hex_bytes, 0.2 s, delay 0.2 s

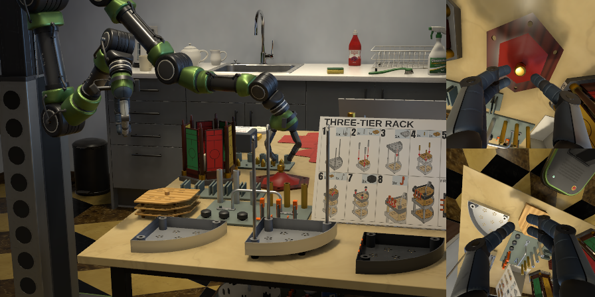R -273 376 1881, 0 100 0, -22 0 98, 19, tips 0 -18 145, 12 18 147, -12 17 146. L 177 549 2250, -6 100 0, 100 6 -5, 33, tips 0 26 146, 12 -24 147, -12 -24 146. Base. Camera 639, -1 22 97, 100 2 0

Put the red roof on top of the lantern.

800800800800800800D9E80080080080080080080080080080180784B800800800BCF800800800800800800800800800800800800
